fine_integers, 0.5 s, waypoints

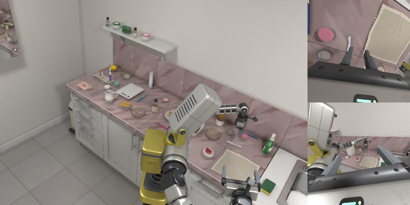R 304 -249 526, 10 99 -7, 99 -9 12, 110. L 501 463 134, 14 -16 -98, -39 -92 9, 34. Base. Camera -1 -1004 1325, -7 82 -57, 99 14 8
30427,-24947,52560,-12800,-13069,-13337,11000,50094,46303,13393,29473,-5810,2559,3400,0,0,0

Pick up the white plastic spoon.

30412,-24953,52553,-12792,-13072,-13338,11000,51833,48790,6799,30984,-4430,1128,3400,-1,-3,-2
